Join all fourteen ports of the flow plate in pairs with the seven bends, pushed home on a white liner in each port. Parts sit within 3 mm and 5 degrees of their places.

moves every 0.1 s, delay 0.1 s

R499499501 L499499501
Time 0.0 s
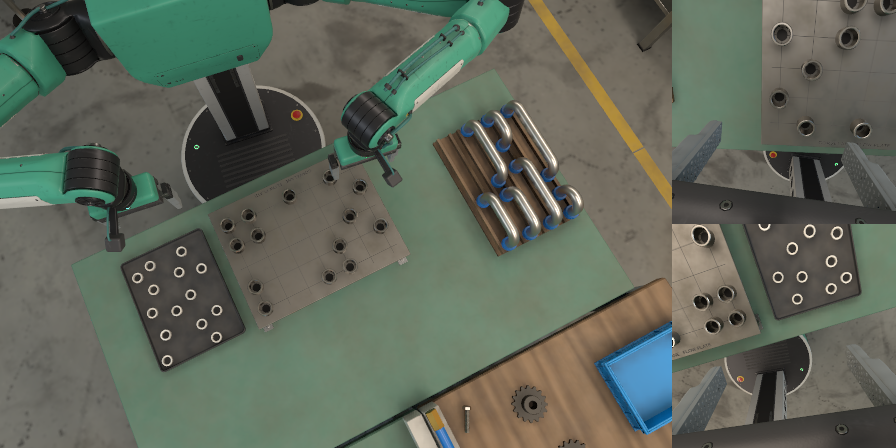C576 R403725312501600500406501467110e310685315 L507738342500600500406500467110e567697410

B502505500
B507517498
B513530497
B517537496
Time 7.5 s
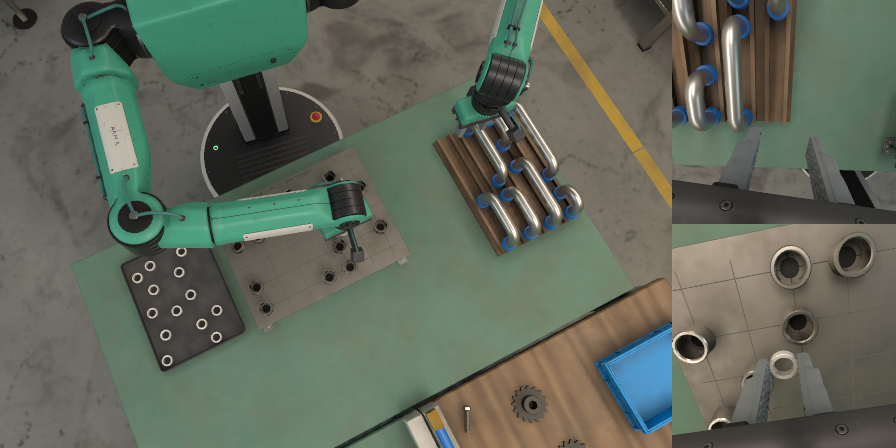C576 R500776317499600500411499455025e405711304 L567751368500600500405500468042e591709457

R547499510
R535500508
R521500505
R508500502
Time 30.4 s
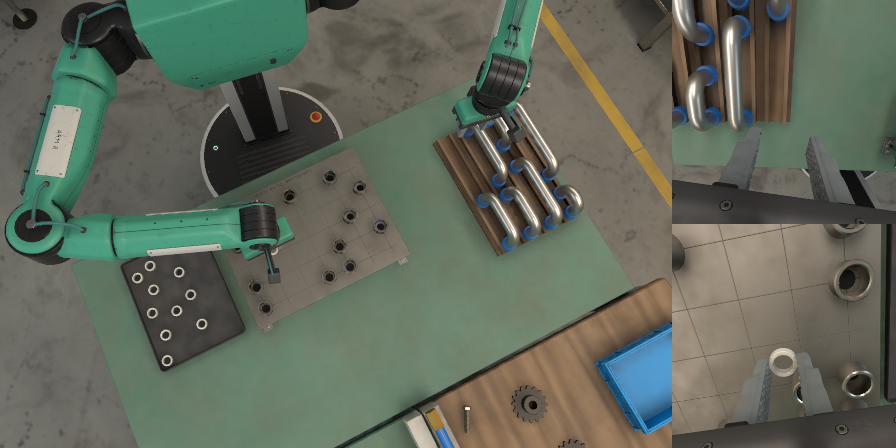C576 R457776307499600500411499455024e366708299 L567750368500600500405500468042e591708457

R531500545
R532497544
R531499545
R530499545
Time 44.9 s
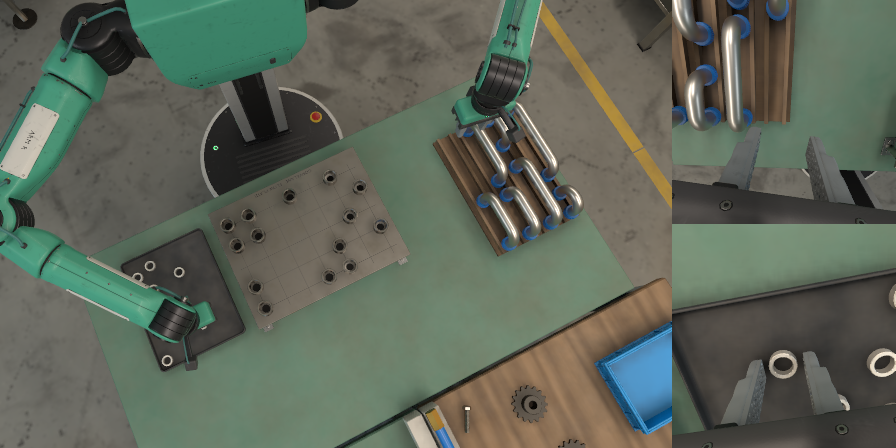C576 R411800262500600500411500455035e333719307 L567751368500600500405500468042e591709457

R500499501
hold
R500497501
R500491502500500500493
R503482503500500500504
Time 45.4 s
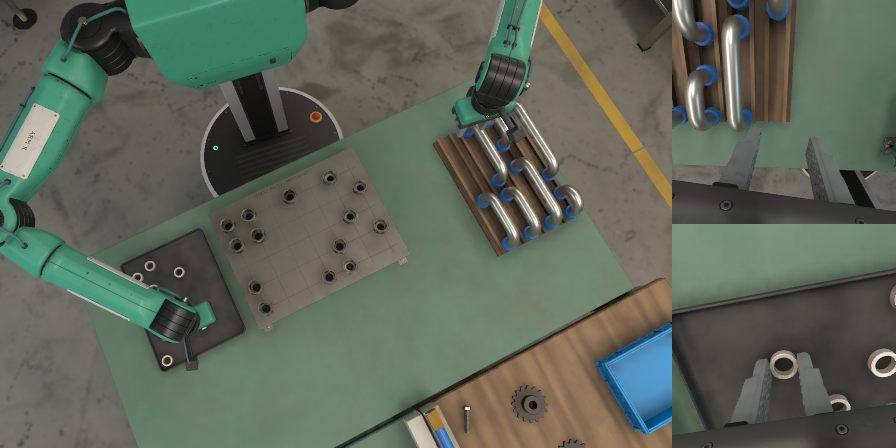C576 R411800263500600500411500455025e333719307 L567751368500600500405500468042e591709457

R515473509
R527467515e515484493
R535466519
R539469522
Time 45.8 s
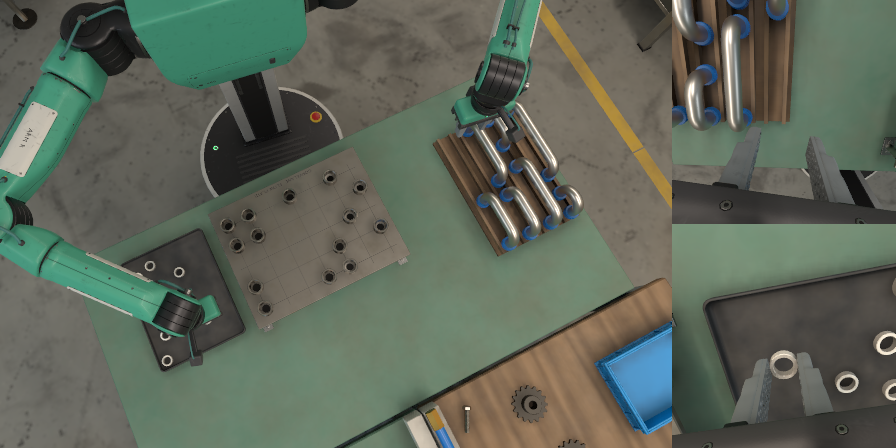C576 R418790266500600500411500455025e336714306 L567751368500600500405500468042e591709457

R542474524
R544478525
R546487525
R548494526e541497491
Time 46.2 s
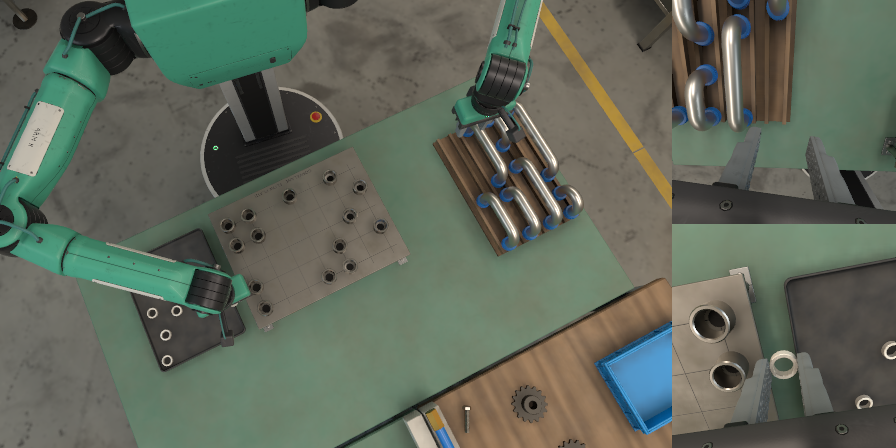C576 R436778276499600500411499455025e348709302 L567751368500600500405500468042e591709457

R548498527e542496493
R548499527
R547499526
R547499526
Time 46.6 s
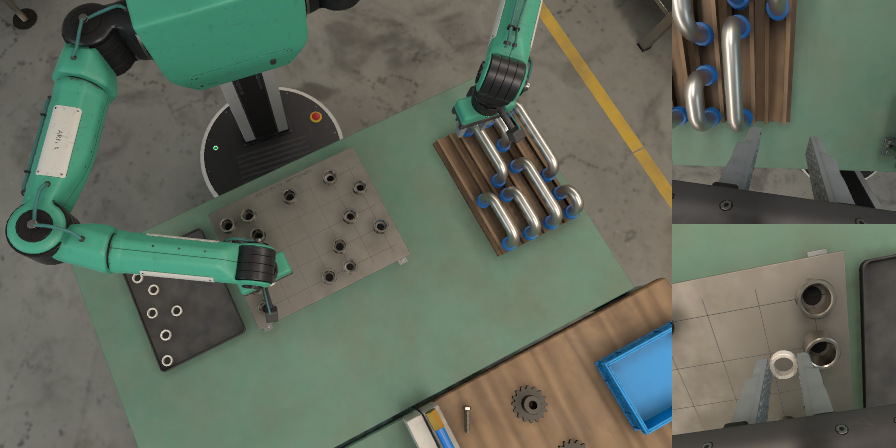C576 R458777288499600500411499455025e366708299 L567751368500600500405500468042e591710457

R547499527
R547499527
R547500526499500499500
R544501524
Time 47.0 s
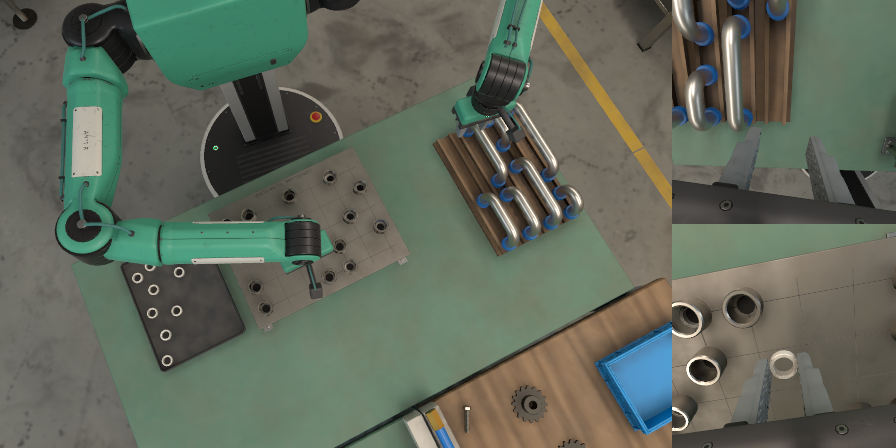C576 R479777300499600501411499455025e387709300 L567751368500600500405500468042e591710456

R533501519
R520502512
R508502506
hold
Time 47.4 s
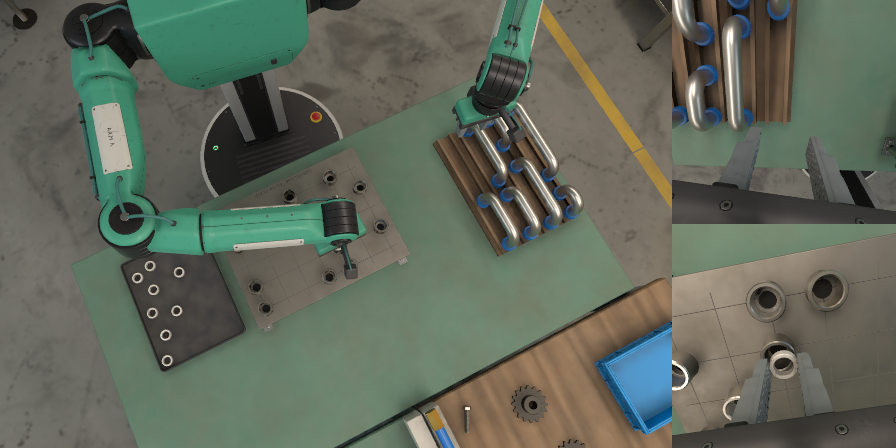C576 R494778308500600500411499455025e402710303 L567751368500600500405500468042e591710456

hold
hold
R499502501
R498505502
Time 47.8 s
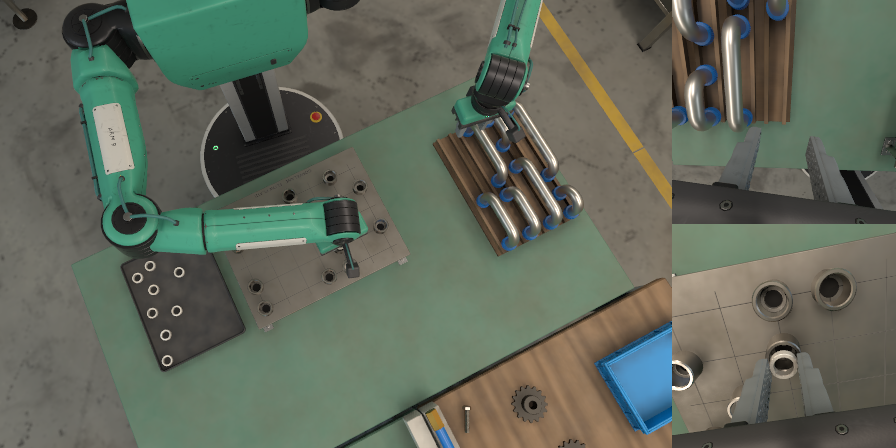C576 R495778308500600500411500455025e402711303 L567751368500600500405500468042e591710456

R498507501
R498506500
R499503501
R499500501500500500510
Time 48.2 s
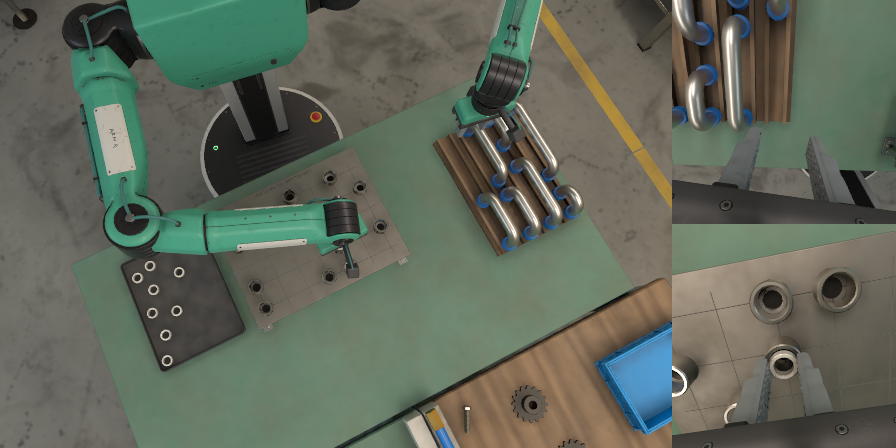C576 R495781308500600500411500455025e402712303 L567751368500600500405500468042e591710456

hold
hold
hold
R498498501
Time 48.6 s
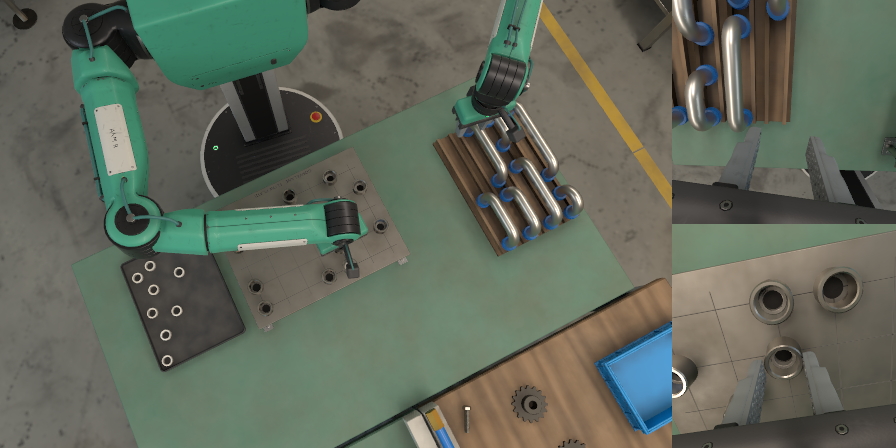C576 R495781308500600500411500455035e403712303 L567751368500600500405500468042e591710456

R492494500
R483489499
R467490496
R453495494
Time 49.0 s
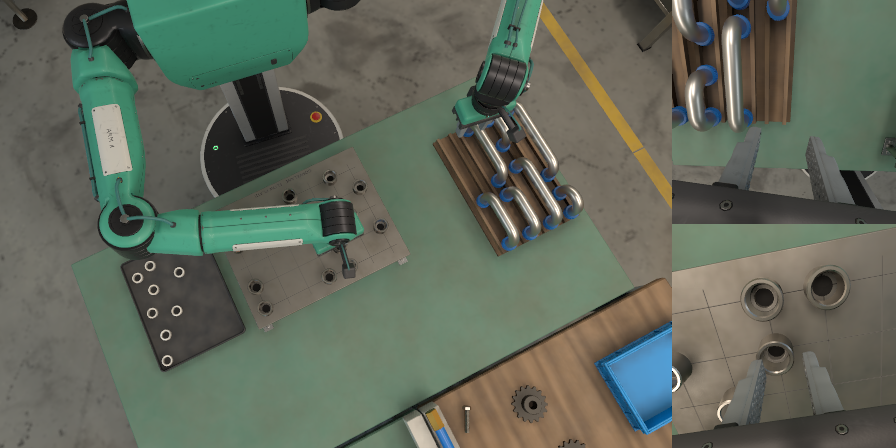C576 R492779308500600500411500455035e399711302 L567751368500600500405500468042e591710456

R445498493e450494493
R443499493
R443499494
R443500494
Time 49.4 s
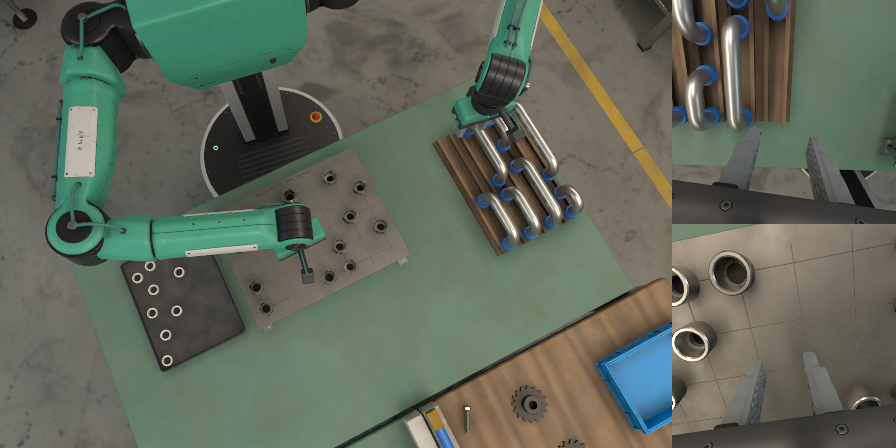C576 R469778305500600500411500455035e377708299 L567751368500600500405500468042e591709457

R443499493
R443499493
R443500493
R443500493e447497516
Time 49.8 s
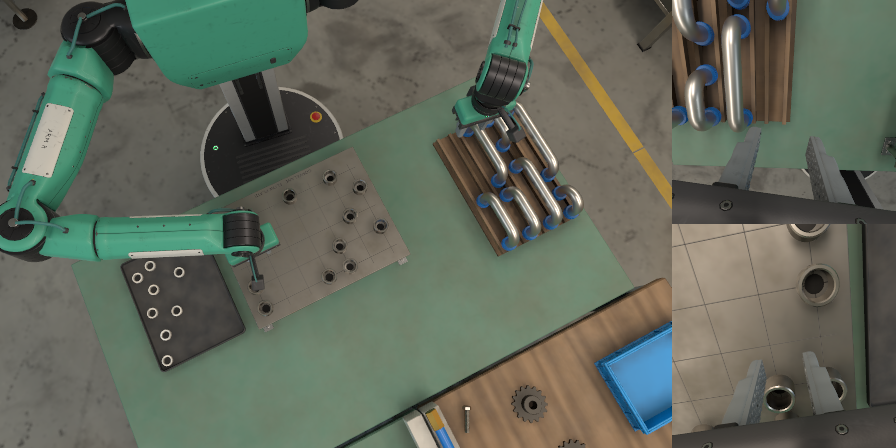C576 R445778301500600500411500455035e353708301 L567751368500600500405500468042e591709457

R443503493e449498519
R444507493e452503521
R447516494
R451526495
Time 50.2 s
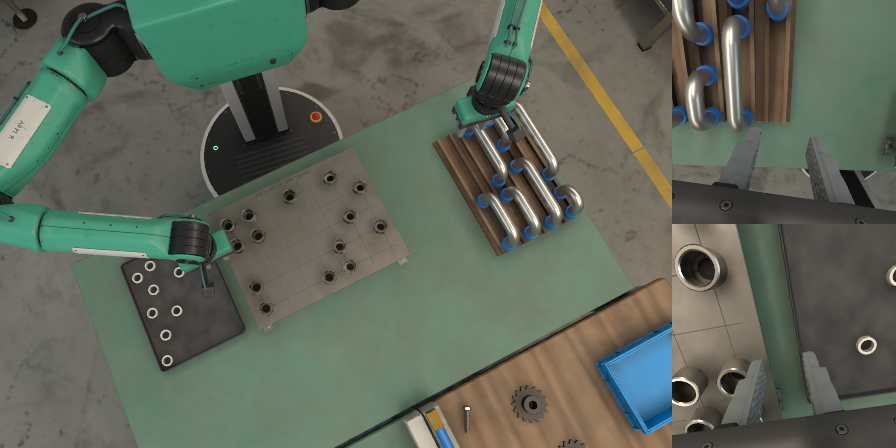C576 R420780298500600499411500455035e329708309 L567750368500600500405500468042e591710457

R454530495
R457528495
R467521497
R479514498500500500500
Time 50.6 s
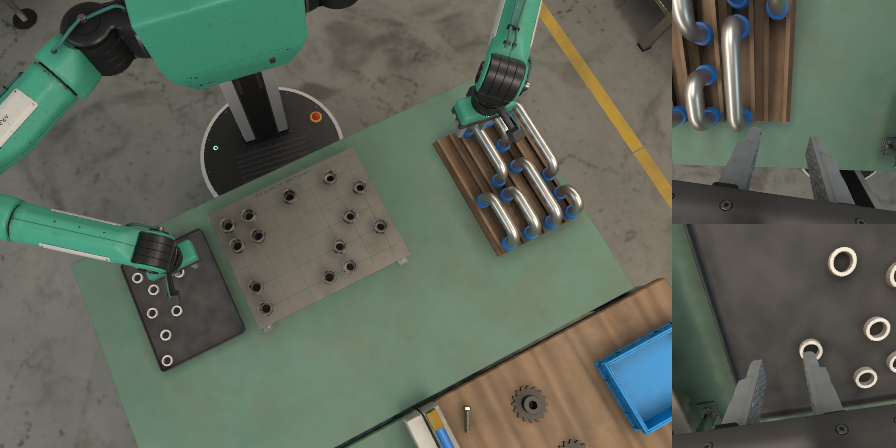C576 R400792295500600500411500455035e313714319 L567751368500600500405500468042e591709457

R490507499
hold
hold
hold
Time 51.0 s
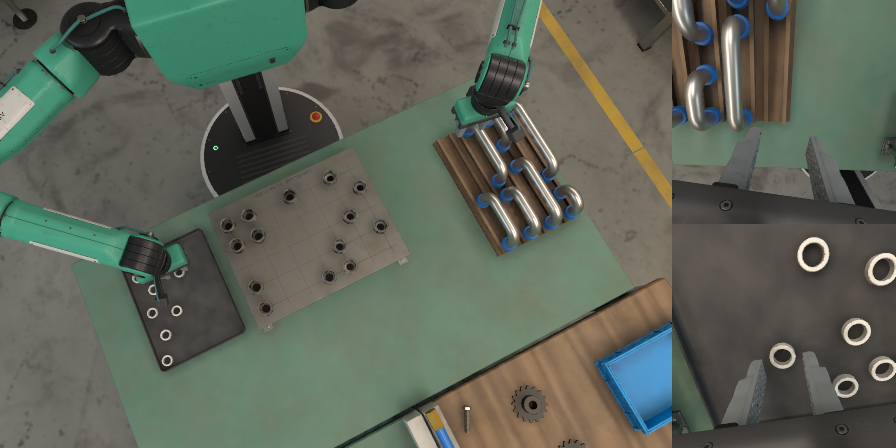C576 R395796294500600500411500455035e309715322 L567751368500600500405500468042e591709457

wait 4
R500499501
hold
hold
hold
R500505501
R500509501
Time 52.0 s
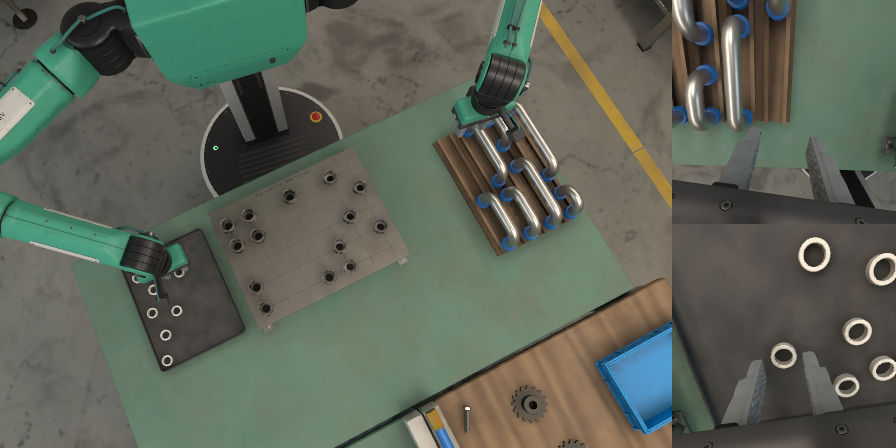C576 R395796294500600500411500455035e309715322 L567751368500600500405500468042e591709457

R499510501
R499507500
R499504501
Re502497498
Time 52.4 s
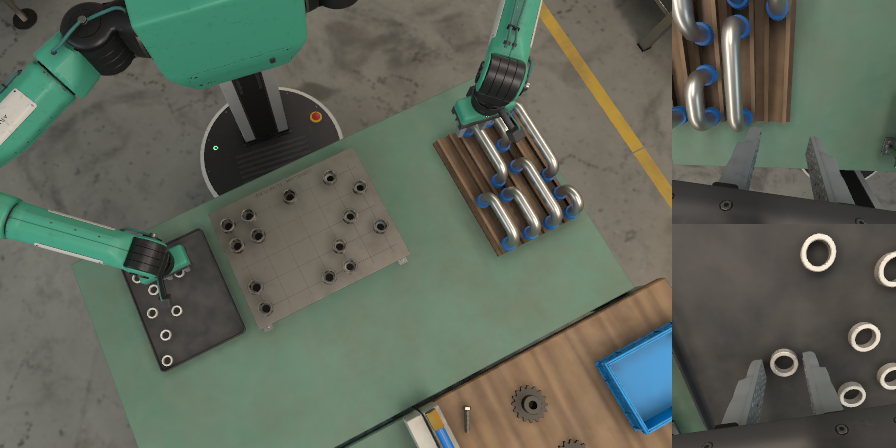C576 R395800294500600500411500455035e310717321 L567751368500600500405500468042e591709457

R500500501
hold
hold
R499499501500500500484
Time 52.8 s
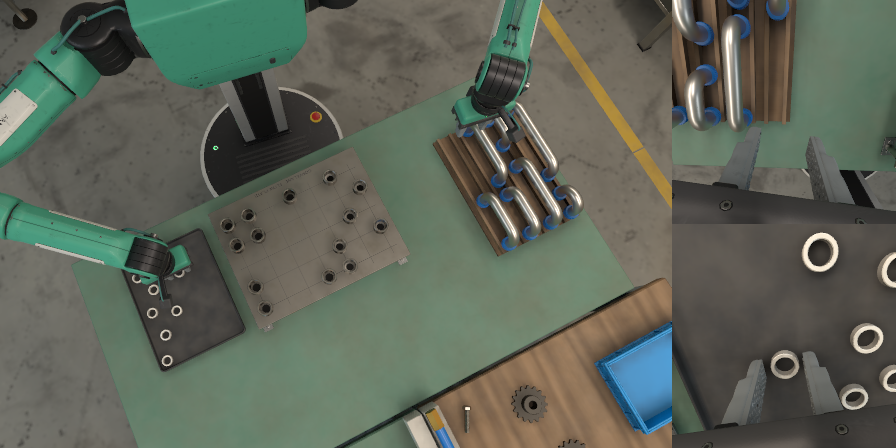C576 R395800294500600500411500455035e311716321 L567751368500600500405500468042e591709457

hold
hold
hold
R499498500
R501492500500500500494
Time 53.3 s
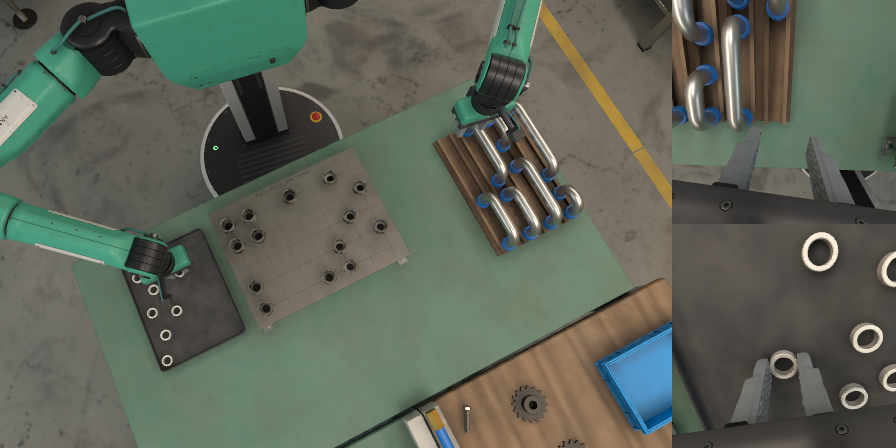C576 R395800294500600500411500455024e311716321 L567751368500600500405500468042e591709457

R505483500
R517475500
R530470499
R541470498
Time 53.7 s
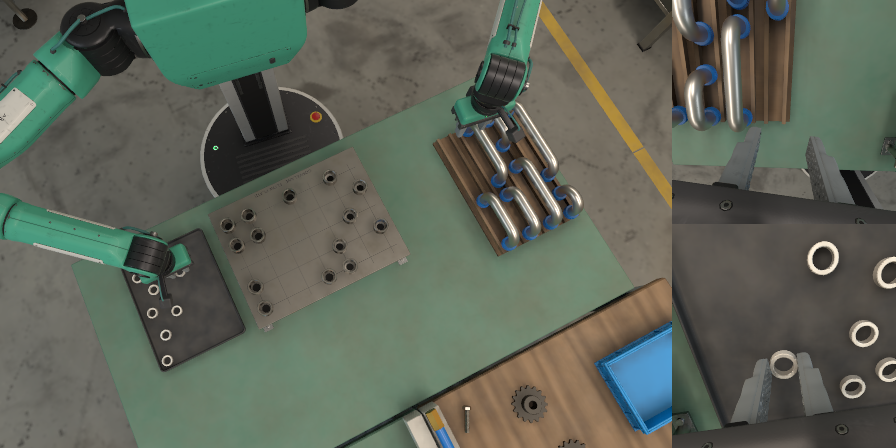C576 R398794294500600500411500455024e312714320 L567751368500600500405500468042e591709457

R546472498
R548474498e542488476
R548477498e543489478
R550483498e548493479
